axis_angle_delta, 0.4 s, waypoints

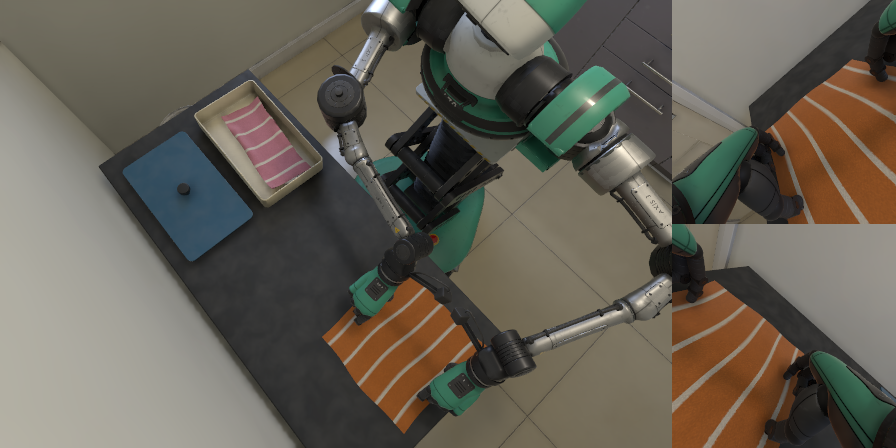R 524 212 14, 0 0 -100, 100 8 0, 41, tips 15 8 124, 15 85 125, 7 44 74, -10 40 66, -21 39 60. L 522 419 15, 0 -1 -100, -100 1 0, 40, tips 15 -9 125, 15 -85 126, 6 -43 74, -10 -40 66, -22 -39 60. Base. Camera 675 261 936, -22 -26 -94, -78 63 1

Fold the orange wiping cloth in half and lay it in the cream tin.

right position: -0.4 0.0 -0.3; rotation: 0.78 0.63 -0.03 0.5; gripper: 0.9; thumb: 0.2 2.2 -0.2; index: 0.2 -2.3 -0.2; middle: 0.0 0.0 -0.3; ring: 0.0 0.0 -0.3; little: 0.1 0.0 -0.3
left position: -0.6 0.1 -0.4; rotation: 0.18 0.98 0.01 0.7; gripper: 0.8; thumb: 0.1 -2.3 -0.2; index: 0.2 2.2 -0.2; middle: 0.0 0.0 -0.4; ring: 0.0 0.0 -0.4; little: 0.1 0.0 -0.4
base: 0.0 0.0 0.0
